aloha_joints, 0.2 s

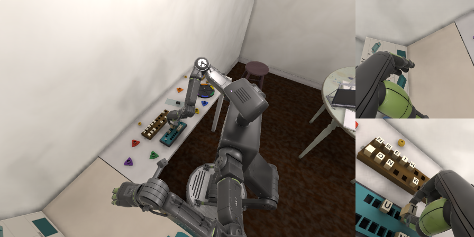R joints 113 24 -119 126 -120 80 -57, 426 -85 83, 3 -1 -100, 96 -27 3, 6, tips 16 32 124, 17 60 126, 6 45 63, -10 43 56, -22 42 51. L joints 29 110 7 94 109 -87 6, 349 491 380, 0 0 -100, -100 0 0, 96, tips 15 12 123, 21 -106 124, 4 -106 125, -13 -107 122, -28 -104 102. Torso joints 344. Base. Camera 131 643 1087, 21 -60 -77, -94 -33 0
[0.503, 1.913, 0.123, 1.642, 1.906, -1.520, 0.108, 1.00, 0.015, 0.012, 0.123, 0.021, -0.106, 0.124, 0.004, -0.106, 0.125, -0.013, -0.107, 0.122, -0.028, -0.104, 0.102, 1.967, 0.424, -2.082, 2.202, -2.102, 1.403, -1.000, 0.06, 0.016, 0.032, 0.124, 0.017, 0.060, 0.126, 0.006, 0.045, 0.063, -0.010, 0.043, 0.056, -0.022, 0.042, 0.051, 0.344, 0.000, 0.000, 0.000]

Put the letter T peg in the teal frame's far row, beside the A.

[0.503, 1.912, 0.123, 1.642, 1.906, -1.520, 0.108, 1.00, 0.015, 0.012, 0.123, 0.021, -0.106, 0.124, 0.004, -0.106, 0.125, -0.013, -0.107, 0.122, -0.028, -0.104, 0.102, 1.960, 0.408, -2.083, 2.193, -2.093, 1.419, -0.985, 0.00, 0.017, 0.047, 0.119, 0.019, 0.045, 0.120, 0.006, 0.045, 0.063, -0.010, 0.043, 0.056, -0.021, 0.041, 0.051, 0.344, 0.000, 0.000, 0.000]
